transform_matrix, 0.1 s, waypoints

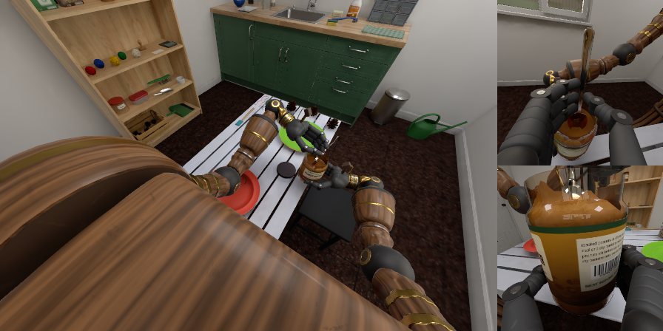R 585 49 88, -26 96 -7, 97 26 0, 83, tips 0 -50 145, 23 51 146, 0 51 147, -23 51 147. L 587 54 225, -23 -95 -23, -97 22 4, 3, tips 0 12 146, 23 -9 147, 0 -9 147, -23 -9 148. Camera 112 41 673, 49 33 -80, 56 -83 0
right matrix: -0.018 0.965 -0.261 0.585 0.068 0.262 0.963 0.049 0.998 0.000 -0.071 0.088; gripper: 0.083; thumb: 0.000 -0.050 0.145; index: 0.023 0.051 0.146; middle: 0.000 0.051 0.147; ring: -0.023 0.051 0.147
left matrix: -0.012 -0.974 -0.227 0.587 -0.234 0.223 -0.946 0.054 0.972 0.042 -0.230 0.225; gripper: 0.003; thumb: 0.000 0.012 0.146; index: 0.023 -0.009 0.147; middle: 0.000 -0.009 0.147; ring: -0.023 -0.009 0.148

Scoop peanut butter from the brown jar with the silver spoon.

right matrix: -0.017 0.967 -0.255 0.586 0.066 0.256 0.965 0.049 0.998 0.000 -0.068 0.090; gripper: 0.068; thumb: 0.000 -0.014 0.138; index: 0.023 0.031 0.146; middle: 0.000 0.029 0.146; ring: -0.023 0.029 0.146
left matrix: -0.008 -0.974 -0.225 0.586 -0.227 0.221 -0.948 0.055 0.974 0.043 -0.223 0.226; gripper: 0.009; thumb: 0.000 0.016 0.146; index: 0.023 -0.012 0.148; middle: 0.000 -0.012 0.146; ring: -0.023 -0.012 0.148
